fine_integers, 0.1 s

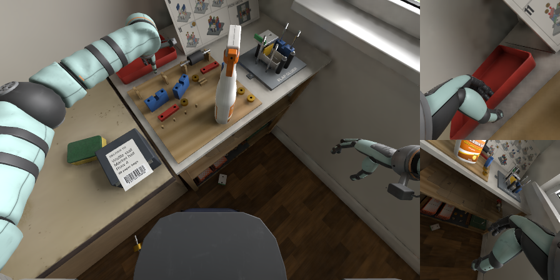R 341 -363 763, -16 0 -99, 97 17 -15, 64, tips 12 1 104, 18 78 105, 3 77 105. L 727 222 732, 0 0 -100, -79 -61 0, 30, tips 13 -18 105, 17 -61 105, 3 -61 105. Base. Head 0 48. Camera 232 -1 1179, 39 0 -92, 0 -100 0
34121,-36320,76343,-19413,-23107,1518,6376,1243,110,10427,1796,7779,10549,297,7713,10524,72738,22189,73189,-28176,13856,42,2980,1253,-1837,10489,1740,-6096,10504,331,-6057,10497,0,0,0,-2,8377

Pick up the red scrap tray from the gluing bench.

34121,-36331,76310,-19414,-23115,1510,6366,1234,135,10429,1799,7776,10551,300,7727,10525,72673,22255,73093,-28179,13851,39,2881,1261,-2036,10441,1738,-5998,10503,332,-5959,10495,1,-4,-1,-3,8381
